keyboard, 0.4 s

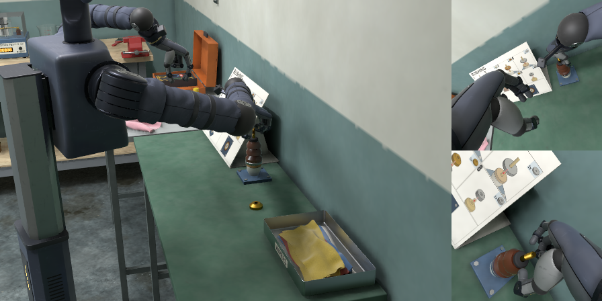R 85 693 1832, 0 100 1, 72 0 69, 30, tips 16 16 107, 16 78 107, 7 43 74, -10 40 66, -22 39 59. L -163 480 1829, 2 100 -4, -86 0 -52, 33, tips 16 -22 125, 24 -71 126, 6 -71 126, -10 -40 66, -22 -39 59. Base. Camera 843, -1 37 93, 100 2 0

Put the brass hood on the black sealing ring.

R> d19 r5 s36 e2
